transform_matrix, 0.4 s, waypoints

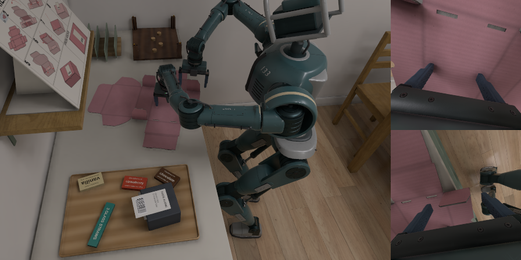R 385 -200 57, 1 1 -100, -100 -4 -1, 110. L 485 -78 16, 0 -14 -99, 100 2 0, 96. Base. Camera 309 908 953, 3 -67 -74, -99 -11 6
right matrix: 0.040 -0.999 0.009 0.385 -0.999 -0.040 0.008 -0.200 -0.008 -0.009 -1.000 0.057; gripper: 0.110
left matrix: -0.024 1.000 0.004 0.485 0.991 0.024 -0.135 -0.078 -0.135 0.001 -0.991 0.016; gripper: 0.096
base: 0.000 0.000 0.000

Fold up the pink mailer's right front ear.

right matrix: 0.039 -0.999 0.006 0.387 -0.999 -0.039 0.009 -0.201 -0.008 -0.006 -1.000 0.056
left matrix: -0.024 1.000 0.011 0.486 0.990 0.025 -0.136 -0.079 -0.136 0.008 -0.991 -0.001; gripper: 0.097
